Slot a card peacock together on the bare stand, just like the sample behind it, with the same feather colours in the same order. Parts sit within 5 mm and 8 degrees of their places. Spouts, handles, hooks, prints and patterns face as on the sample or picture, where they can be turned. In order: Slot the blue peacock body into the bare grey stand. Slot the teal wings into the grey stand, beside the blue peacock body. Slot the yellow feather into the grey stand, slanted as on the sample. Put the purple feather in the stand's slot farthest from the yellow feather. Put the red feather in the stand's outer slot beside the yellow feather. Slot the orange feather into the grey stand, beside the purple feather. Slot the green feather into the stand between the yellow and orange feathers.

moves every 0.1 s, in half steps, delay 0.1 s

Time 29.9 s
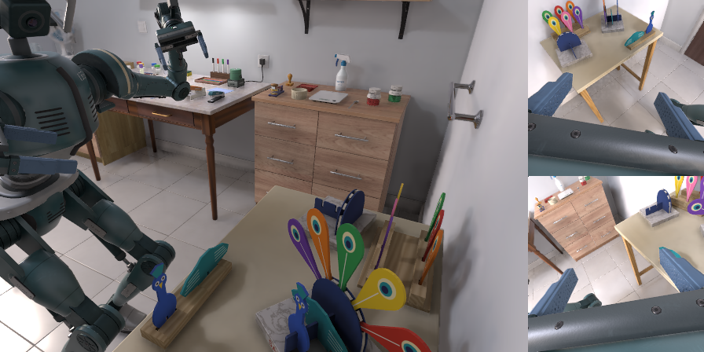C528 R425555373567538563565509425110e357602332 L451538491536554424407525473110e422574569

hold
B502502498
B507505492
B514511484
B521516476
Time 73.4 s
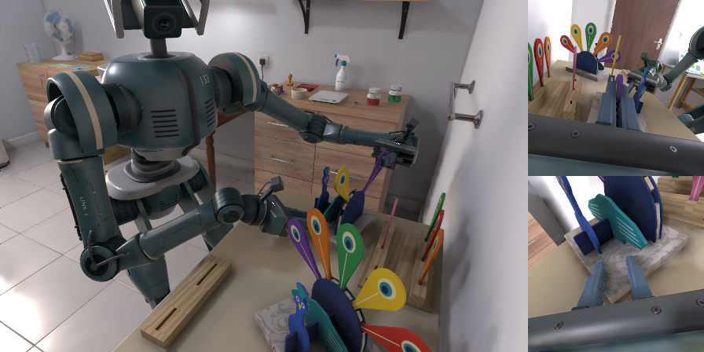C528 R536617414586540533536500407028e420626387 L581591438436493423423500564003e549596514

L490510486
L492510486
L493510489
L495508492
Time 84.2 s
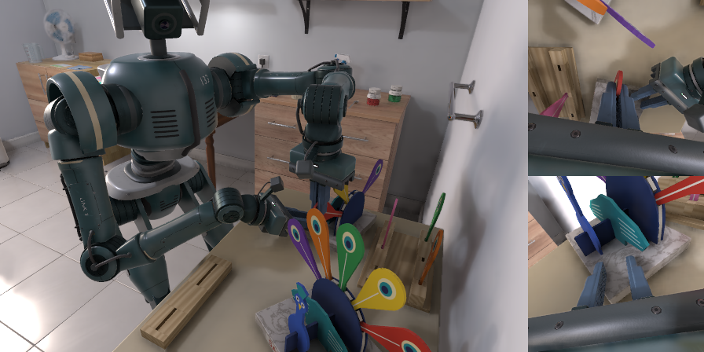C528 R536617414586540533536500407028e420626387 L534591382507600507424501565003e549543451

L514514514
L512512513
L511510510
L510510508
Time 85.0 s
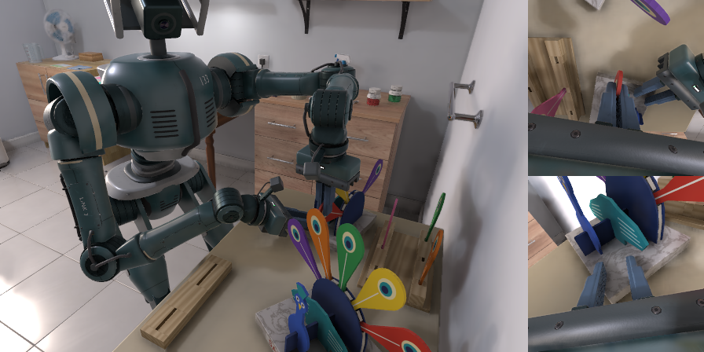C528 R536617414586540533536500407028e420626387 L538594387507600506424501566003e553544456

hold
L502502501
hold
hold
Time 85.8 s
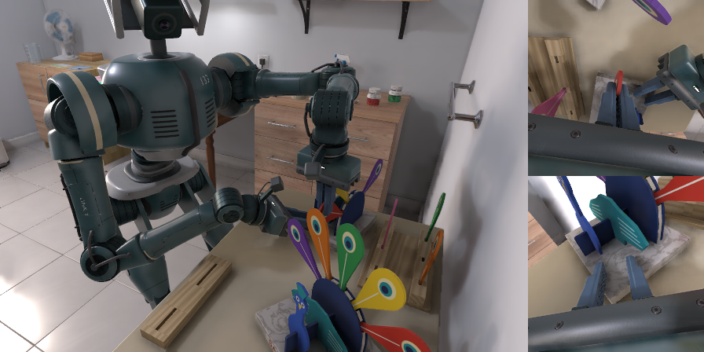C528 R536617414586540533536500407028e420626387 L538594387506600507424501565003e553544456

hold
hold
L502500501500500500513
hold
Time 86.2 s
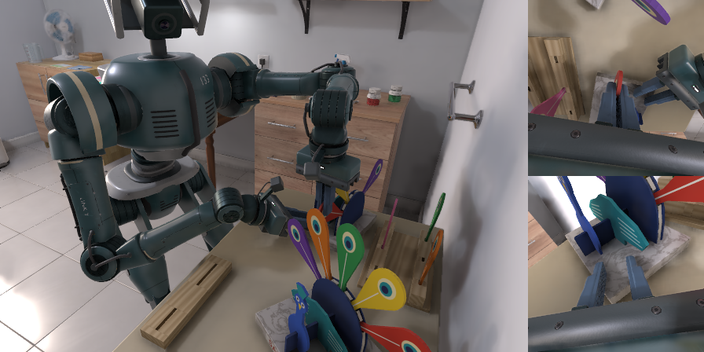C528 R536617414586540533536500407028e420626387 L538594387507600507424501565005e553544456

hold
L501502498
L501500498500500500506
L499494497
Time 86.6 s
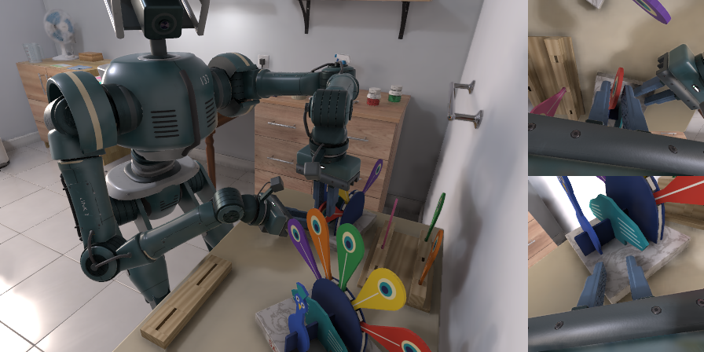C528 R536617414586540533536500407028e420626387 L538594387507600507424501565022e553544456

L498482495499500502500
L493458489499500504500
L496438482494498504522
L516440474484496509500
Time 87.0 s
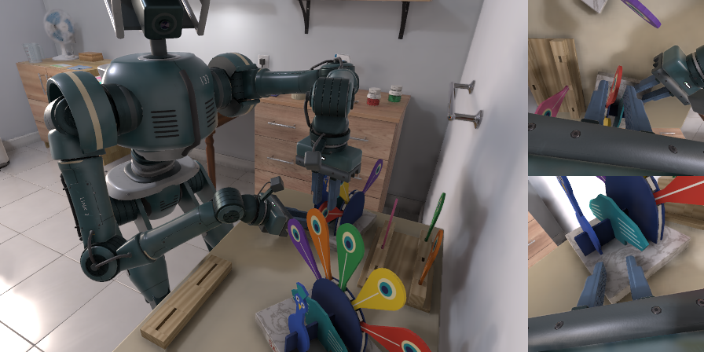C528 R536617414586540533536500407028e420626387 L537585384505600505424501565031e551540454

L540454472473494516500
L559474473470492519500
L568492476470492519500
L572502477470492519500
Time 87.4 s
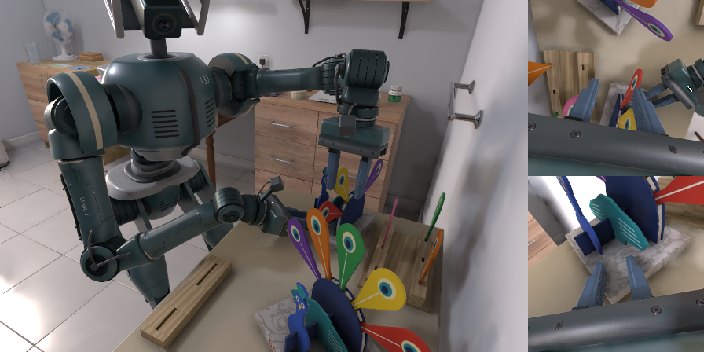C528 R536617414586540533536500407028e420626387 L548578378492598483420504560044e555542461

L575504481468492518500
L575506482468492518500
L575506482470492519500
L575508482470492519500
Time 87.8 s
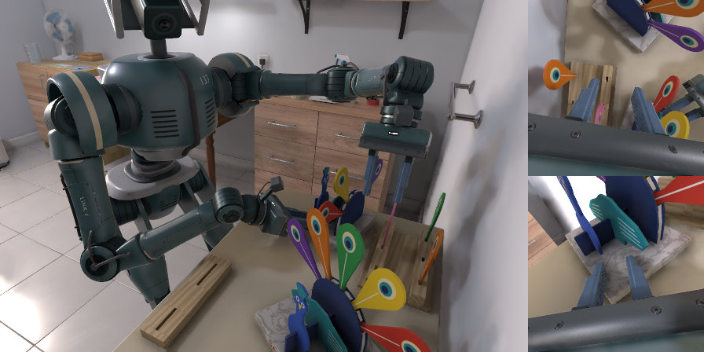C528 R536617414586540533536500407028e420626387 L564579375480590460416505554044e559549467

L575508482468492518500
L572508484470492517500
L565508485473494516500
L547510483481496512500
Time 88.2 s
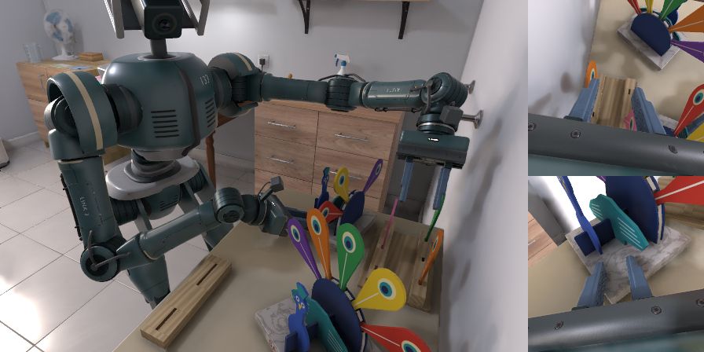C528 R536617414586540533536500407028e420626387 L578580372473577442413506549044e560554468

L527514484489498507500
L512510490
hold
hold
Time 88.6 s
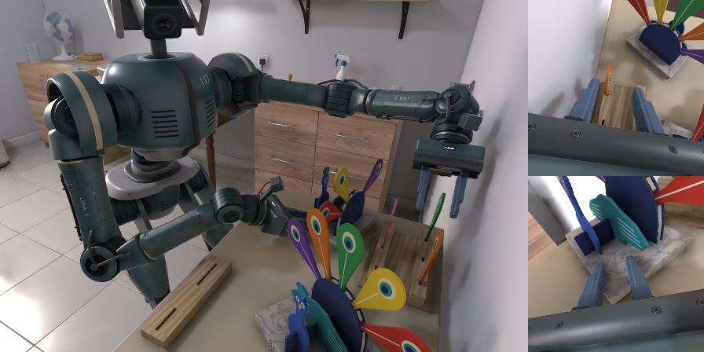C528 R536617414586540533536500407028e420626387 L583582369470571436412505547044e558557465

hold
L498510495
L496520488
L490532479
L489540472
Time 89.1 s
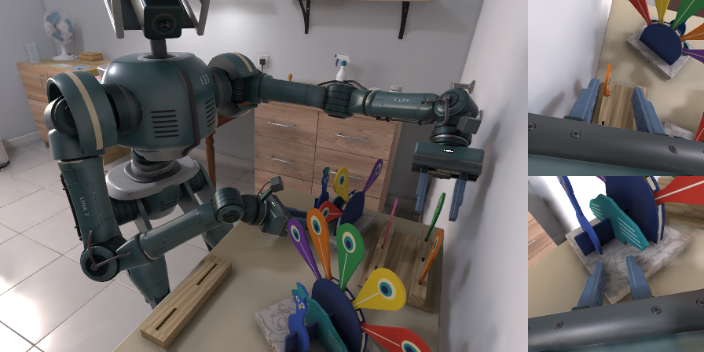C528 R536617414586540533536500407028e420626387 L583585367470571436412505547044e557558463

L489542472
L491536478
L494526481
L497520486
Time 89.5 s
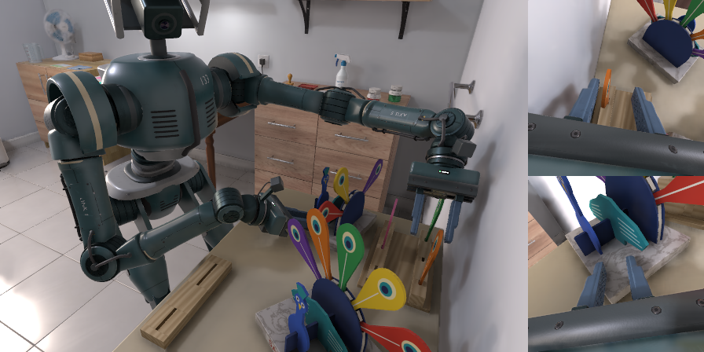C528 R536617414586540533536500407028e420626387 L580593362470571436412505547044e555561459

L496514492
L499508496
L501504498
L501502498
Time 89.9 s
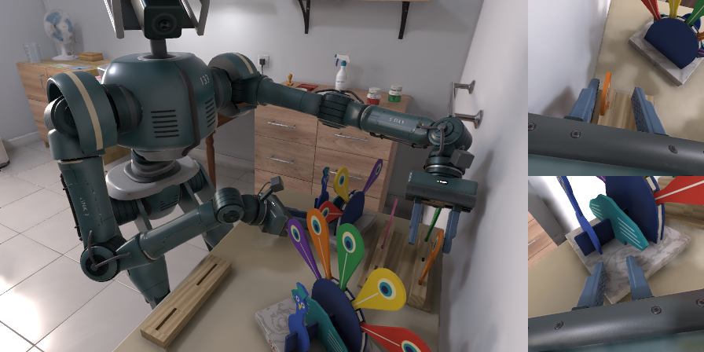C528 R536617414586540533536500407028e420626387 L579595360470571436412505547044e554562457

hold
L503500499500498500460
L501500498500498500460
L500502500500500500461
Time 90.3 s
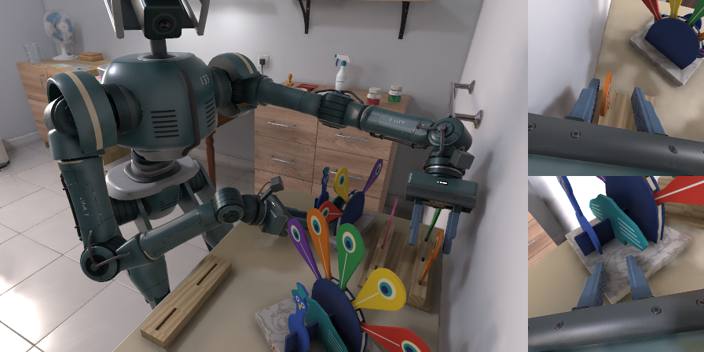C528 R536617414586540533536500407028e420626387 L579595360471571436412505546034e554562458

hold
hold
hold
hold
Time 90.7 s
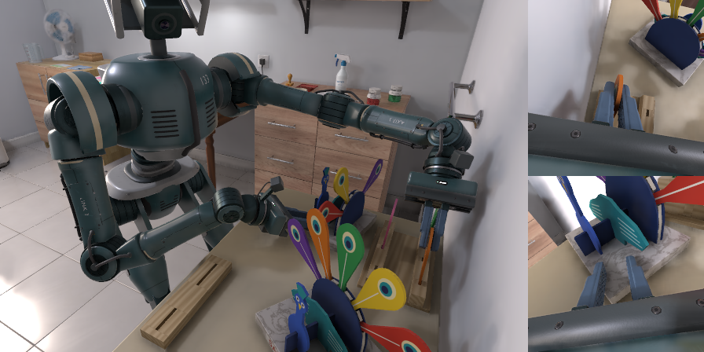C528 R536617414586540533536500407028e420626387 L579595360471571436412505547004e554562458

hold
hold
hold
L502496501
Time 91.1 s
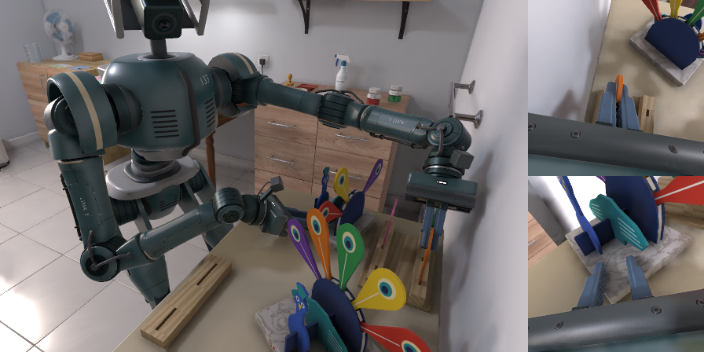C528 R536617414586540533536500407028e420626387 L579595360471571436412505547003e554562458

L502490501
L500476500
L498462499
L496446505
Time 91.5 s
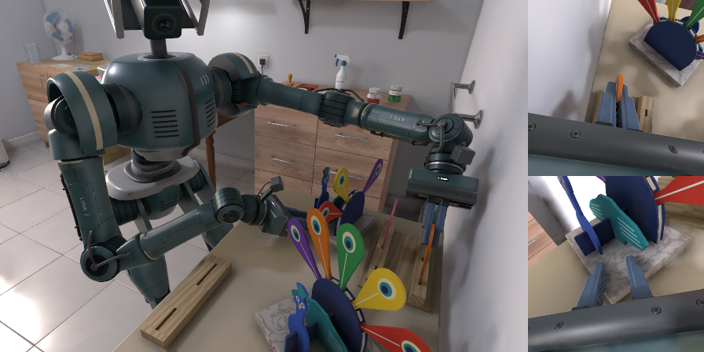C528 R536617414586540533536500407028e420626387 L579591360471571436412505547003e555559458

L493430512499502502500
L487418525493506508500
L480412537487508512500
L478416549484510515500
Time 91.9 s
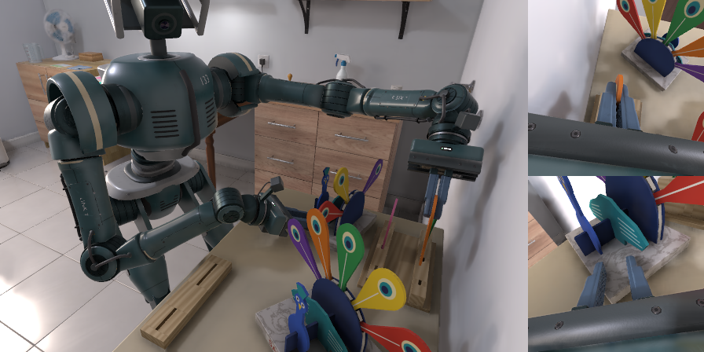C528 R536617414586540533536500407028e420626387 L577575364467568434413504549003e558555465

L474424559482510515500
L475436570482510515500
L476444578484510515500
L477456585484512515500
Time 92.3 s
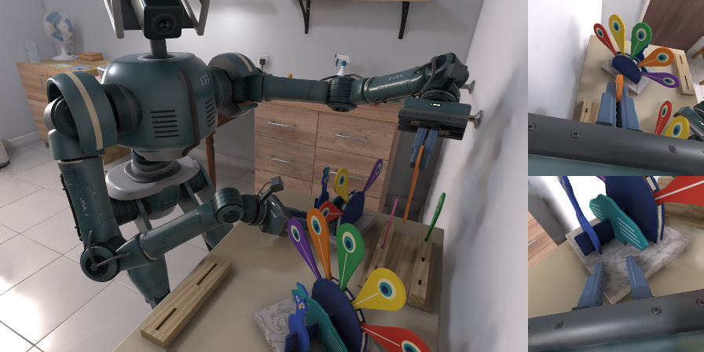C528 R536617414586540533536500407028e420626387 L571559379456554429416502554003e563557481

L480468591484512515500
L483482594484510515500
L487496595484510515500
L493510595484510515500e490528592
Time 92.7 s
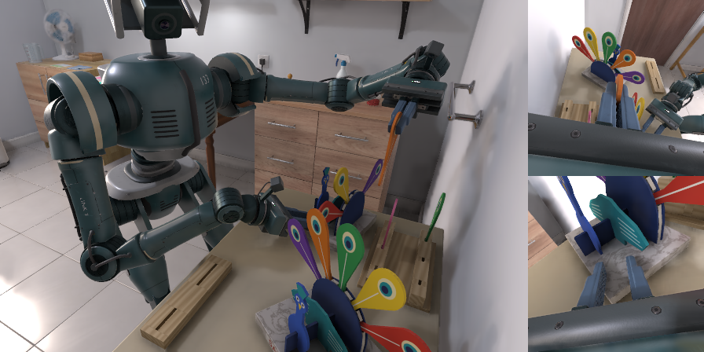C528 R536617414586540533536500407028e420626387 L566552399445540427420500560003e564564501

L499524596484510515500
L504538589488508510500
L509550582494504506500
L514560573
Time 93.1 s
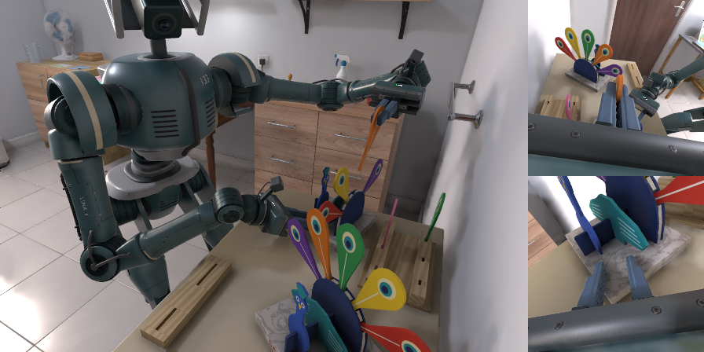C528 R536617414586540533536500407028e420626387 L566558419438527427424500564003e559568520

L516560561
L513548541
L510532521
L505518508
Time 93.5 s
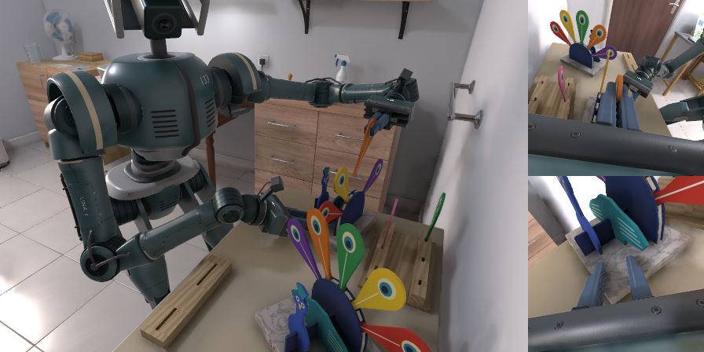C528 R536617414586540533536500407028e420626387 L568569431437526427424499565003e556569528

hold
hold
hold
L508502490
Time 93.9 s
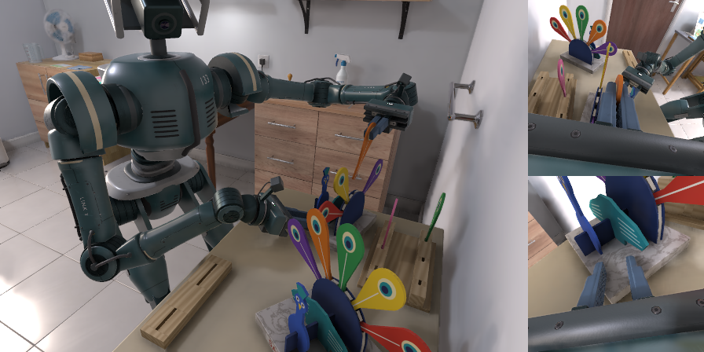C528 R536617414586540533536500407028e420626387 L568570432437527427424499565003e555569528

L517504483
L518506479
L515506482
L509508486
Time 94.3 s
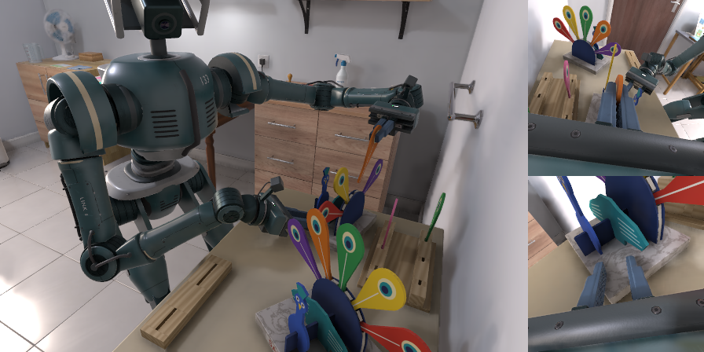C528 R536617414586540533536500407028e420626387 L572571428437527427424499565003e557571523

L505510491
L500510494
L498510495
L498512495
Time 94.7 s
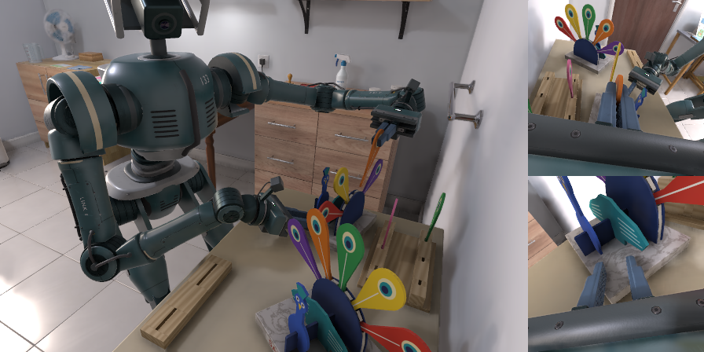C528 R536617414586540533536500407028e420626387 L572573427437527427424499565003e557572522

L498512495
L496514494
L495518492
L495522492
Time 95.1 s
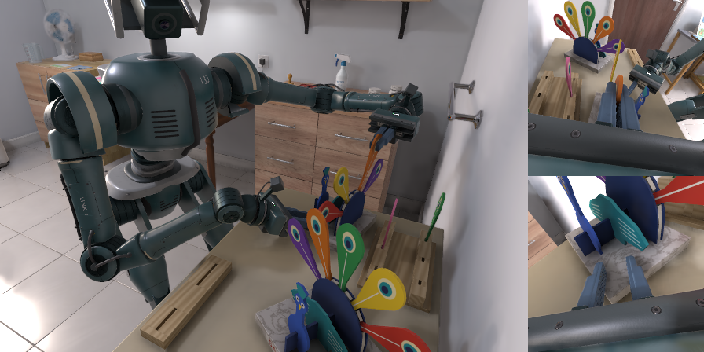C528 R536617414586540533536500407028e420626387 L571576425437527427424499565003e557573522

L495520492
L495518492
L495518492
L496516492
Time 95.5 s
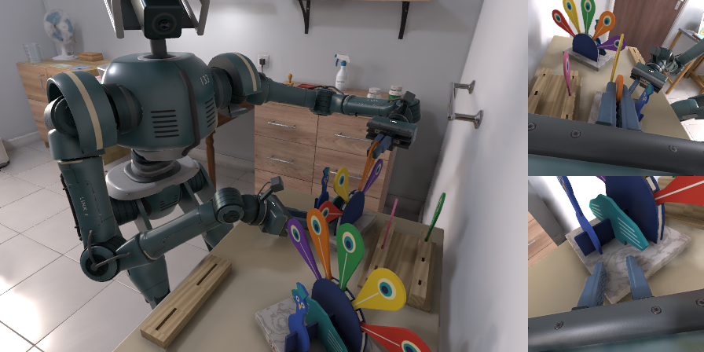C528 R536617414586540533536500407028e420626387 L569580424437527427424499565003e557574522

L498512495
hold
L497508497
hold
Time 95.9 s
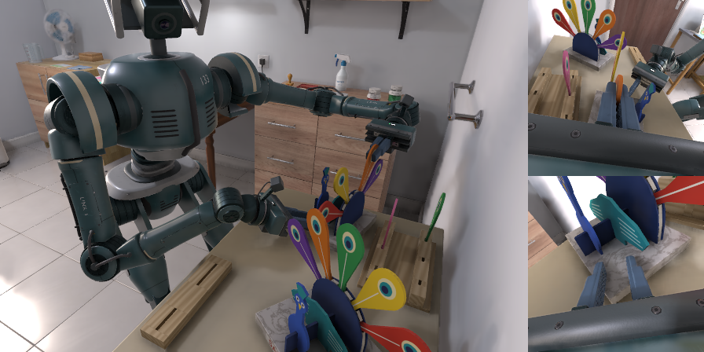C528 R536617414586540533536500407028e420626387 L569580423438526426424500565003e557575522

hold
L503502499500500500500
hold
hold
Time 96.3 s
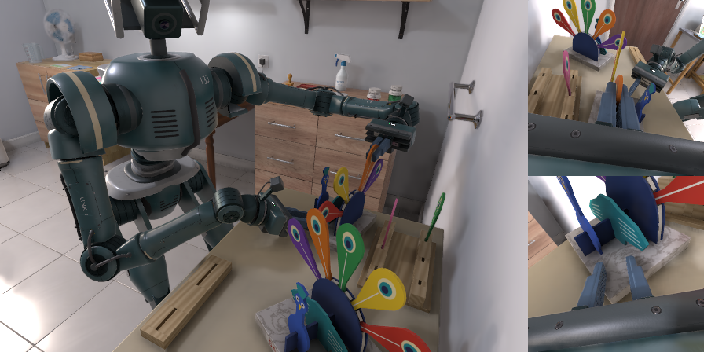C528 R536617414586540533536500407028e420626387 L569580423438526426424500565003e557575522

hold
L501502498500500500513
hold
hold
L500500500
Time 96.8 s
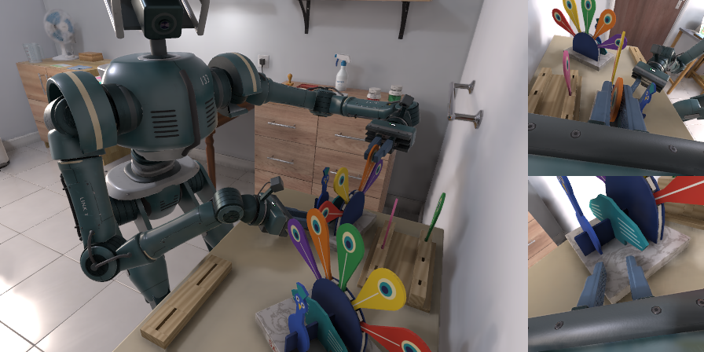C528 R536617414586540533536500407028e420626387 L569581423438526426424500565016e557575522

L500500500500500500506
L501494498
L499486497502500501500
L496466494
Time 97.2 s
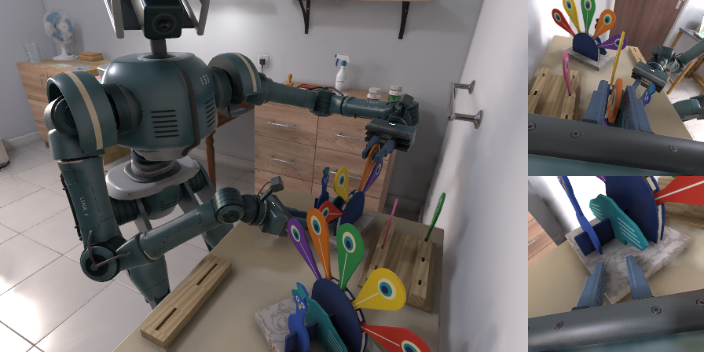C528 R536617414586540533536500407028e420626387 L569580423438526426424500565022e557574522

L493442489502500501522
L507436475508496495500
L528444459518492485500
L551476453522488480500
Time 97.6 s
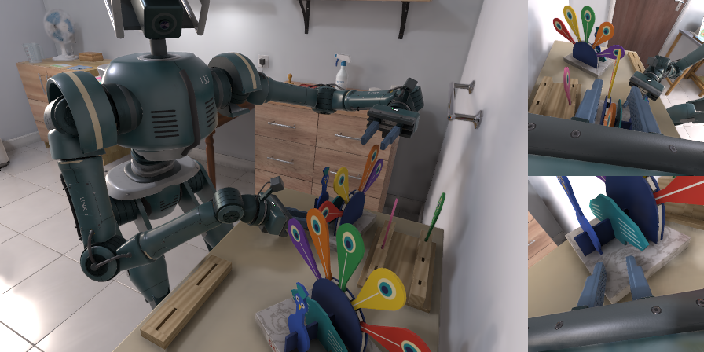C528 R536617414586540533536500407028e420626387 L569569420439530427423499564040e559571519

L571512451525486477500
L582538455525484477500
L583548458525484479500
L578552460525486479500
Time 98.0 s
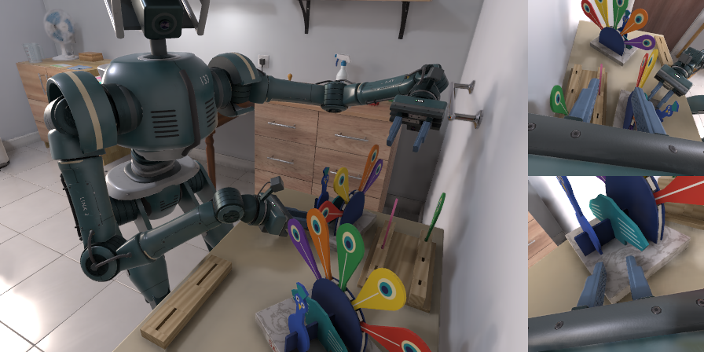C528 R536617414586540532536500407028e420626387 L585571409455555429416501554044e564564499

L573552463525486479500
L555546471519490483500
L533536478510494489500
L517522487504496495500
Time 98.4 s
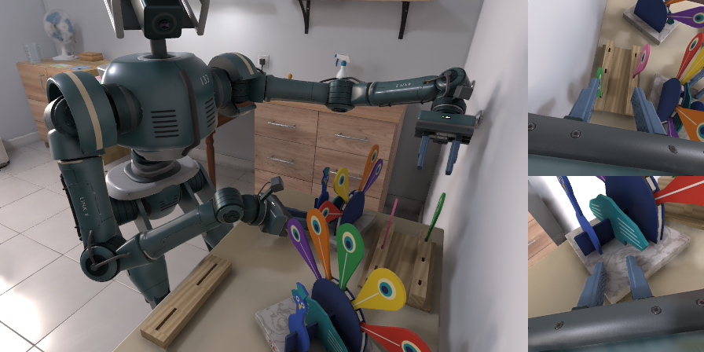C528 R536617414586540532535500407028e420626387 L599580402468570436412504548044e564560487

hold
hold
L498510495
L496522488
